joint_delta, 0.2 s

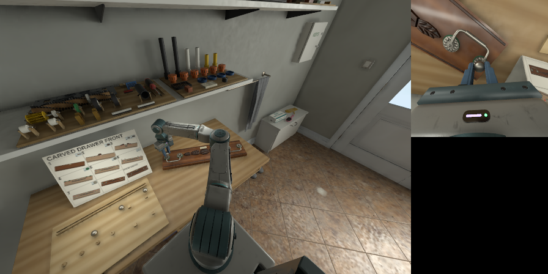R joints 55 90 89 89 -90 89 -156, 618 -125 81, 0 0 -100, -18 98 0, 23. Torso joints 598. Base. Camera -14 94 776, 55 -50 -67, -67 -74 0

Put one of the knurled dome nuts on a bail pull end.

R487501496482500496495487 B500500500
